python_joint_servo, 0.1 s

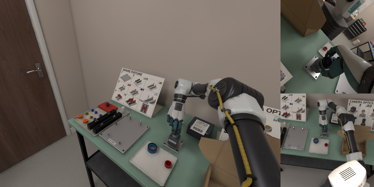R joints -55 132 48 -13 101 17, 435 -479 975, 0 0 -100, -62 78 0, 50, tips 15 15 124, 23 80 126, 6 80 126, -10 41 64, -21 39 58. Torso joints 289. Base. Camera 114 -53 1418, 76 -46 -45, -50 -86 4
arm.servo_j([-0.960, 2.303, 0.835, -0.230, 1.758, 0.294])
arm.gripper.move(0.050)
arm.move_thumb(0.015, 0.015, 0.124)
arm.move_index(0.023, 0.080, 0.126)
arm.move_middle(0.006, 0.080, 0.126)
arm.move_ring(-0.010, 0.041, 0.064)
arm.move_little(-0.021, 0.039, 0.058)
torso.move(0.289)
base.move(0.000, 0.000, 0.000)

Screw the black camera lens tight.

arm.servo_j([-0.967, 2.406, 0.843, -0.458, 1.796, -0.116])
arm.move_index(0.024, 0.080, 0.126)
arm.move_middle(0.006, 0.079, 0.125)
arm.move_ring(-0.010, 0.041, 0.065)
arm.move_little(-0.021, 0.039, 0.059)
